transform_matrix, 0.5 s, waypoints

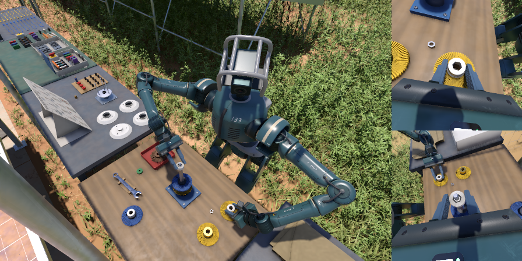R 409 -8 1018, 7 76 -65, 100 -8 1, 35. L 313 234 808, -4 -77 -64, -100 6 -1, 41. Base. Camera 748 479 1836, -47 -52 -72, -73 69 -2
right matrix: 0.050 0.996 0.068 0.409 0.647 -0.084 0.758 -0.008 0.761 0.006 -0.649 1.018; gripper: 0.035
left matrix: -0.039 -0.998 -0.040 0.313 -0.636 0.056 -0.770 0.234 0.771 -0.005 -0.637 0.808; gripper: 0.041
base: 0.000 0.000 0.000

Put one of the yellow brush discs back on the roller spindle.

right matrix: 0.049 0.996 0.069 0.410 0.648 -0.084 0.757 -0.009 0.760 0.008 -0.650 0.929; gripper: 0.000
left matrix: -0.038 -0.999 -0.039 0.313 -0.636 0.054 -0.770 0.235 0.771 -0.005 -0.637 0.808; gripper: 0.031
